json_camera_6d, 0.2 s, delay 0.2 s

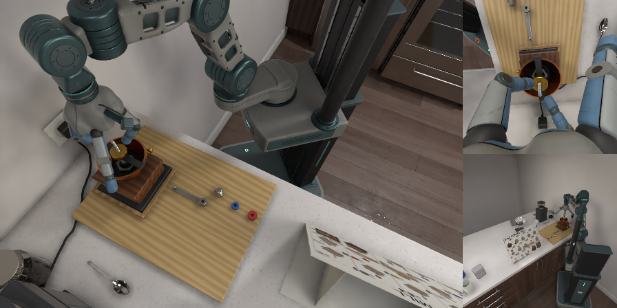R -268 -30 670, -1 51 86, -97 19 -12, 32, tips 0 -27 156, 123 0 139, 0 24 155, -123 0 139. Base. Camera 1699, 1 -50 -87
{"arm": {"position": [-0.268, -0.030, 0.670], "rotation": [0.222, 0.842, -0.492, -0.975, 0.188, -0.119], "gripper": 0.032, "thumb": [0.000, -0.027, 0.156], "index": [0.123, 0.000, 0.139], "middle": [0.000, 0.024, 0.155], "ring": [-0.123, 0.000, 0.139]}, "base": [0.000, 0.000, 0.000]}

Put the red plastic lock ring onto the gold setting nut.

{"arm": {"position": [-0.226, -0.027, 0.646], "rotation": [0.192, 0.821, -0.538, -0.980, 0.134, -0.145], "gripper": 0.040, "thumb": [0.000, -0.029, 0.157], "index": [0.124, 0.000, 0.138], "middle": [0.000, 0.029, 0.157], "ring": [-0.124, 0.000, 0.138]}, "base": [0.000, 0.000, 0.000]}
